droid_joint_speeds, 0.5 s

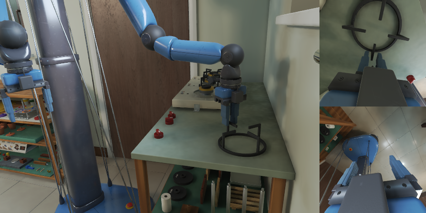R joints 2 -36 141 0 -105 -2, 215 -220 175, 0 0 -100, 0 -100 0, 94. L joints 10 25 60 0 -85 -32, 572 303 65, 0 -1 -100, -37 -93 0, 24. Torso joints 784. Base. Camera 957 -358 384, -71 63 -32, 68 73 -7

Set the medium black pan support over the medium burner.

[0.00, 0.00, 0.00, 0.00, 0.00, 0.00, 0.00, 0.00, 0.02, -0.10, 0.00, 0.09, 0.00, 0.74, 0.000, 0.000, 0.000, 0.000]
